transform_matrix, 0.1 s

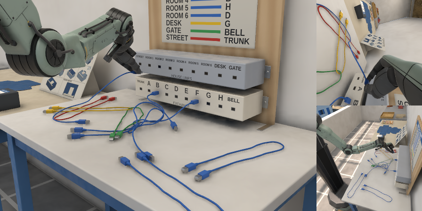R 695 444 161, 67 8 -74, -7 100 5, 1, tips 18 42 148, 21 70 150, 8 54 75, -13 51 68. Base. Camera 96 -609 366, 53 80 -27, 83 -56 -2
matrix: -0.740 -0.066 0.669 0.695 -0.012 0.996 0.085 0.444 -0.673 0.055 -0.738 0.161; gripper: 0.001; thumb: 0.018 0.042 0.148; index: 0.021 0.070 0.150; middle: 0.008 0.054 0.075; ring: -0.013 0.051 0.068
base: 0.000 0.000 0.000

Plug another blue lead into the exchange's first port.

matrix: -0.669 -0.126 0.732 0.710 0.005 0.985 0.175 0.432 -0.743 0.121 -0.659 0.133; gripper: 0.000; thumb: 0.020 0.057 0.144; index: 0.023 0.055 0.145; middle: 0.008 0.054 0.076
base: 0.000 0.000 -0.001
